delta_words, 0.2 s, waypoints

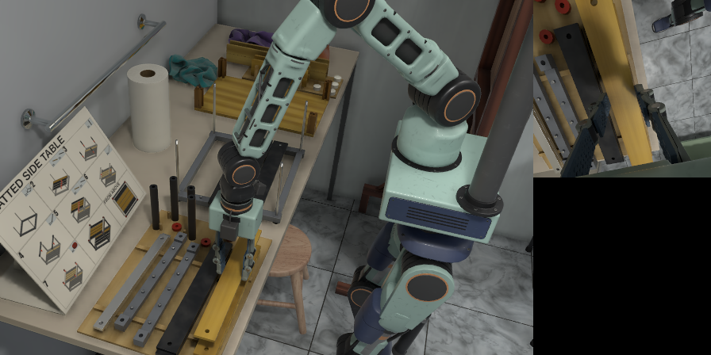R -9 951 865, 0 100 0, 96 0 -28, 43. Camera 1049, 4 63 78, 100 -7 0

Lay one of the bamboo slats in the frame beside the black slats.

R left 2 up 41 away 19 tipaway 0 close 6
